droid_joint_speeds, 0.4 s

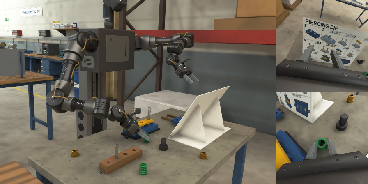R joints 13 37 -26 98 -42 -21 -140, 535 -209 31, 54 57 -62, 72 -69 0, 31. L joints 98 37 -108 128 -69 -57 -8, 582 216 280, 82 -7 -57, -8 -100 0, 60. Torso joints 832. Camera 1187 -1156 506, -59 78 -21, 79 61 4

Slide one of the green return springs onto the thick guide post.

[0.17, 0.18, 0.08, 0.42, -0.42, -0.04, 0.49, 0.82, 0.00, 0.00, 0.00, 0.00, 0.00, 0.00, 0.00, 0.46, 0.000]
